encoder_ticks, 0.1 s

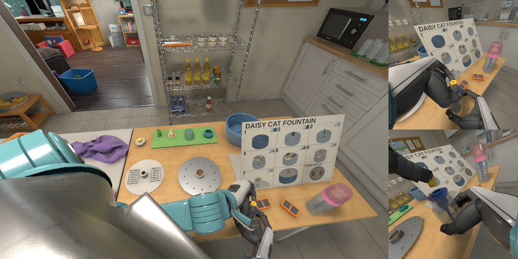R joints -23 -3 -25 104 -22 -10 81, 348 17 55, 41 80 -44, 89 -45 0, 53, tips 16 11 125, 21 79 125, 4 79 125. L joints 0 15 -47 134 -20 -76 83, 352 15 152, 23 -57 -79, -93 -37 0, 4, tips 19 -33 106, 19 -59 109, 6 -44 63. Torso joints 364. Base. Head 40 45. Camera 112 52 642, 54 45 -71, 64 -76 0
1782,2018,1759,3231,1803,1936,2975,53,16,11,125,21,79,125,4,79,125,2047,2216,1515,3570,1824,1186,2991,4,19,-33,106,19,-59,109,6,-44,63,364,0,0,2048,2505,2562

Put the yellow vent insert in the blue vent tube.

1782,2019,1759,3231,1803,1936,2975,38,16,20,124,21,74,125,4,76,125,2045,2218,1517,3567,1825,1193,2993,0,18,-37,104,20,-51,104,6,-44,63,364,0,0,2048,2504,2562
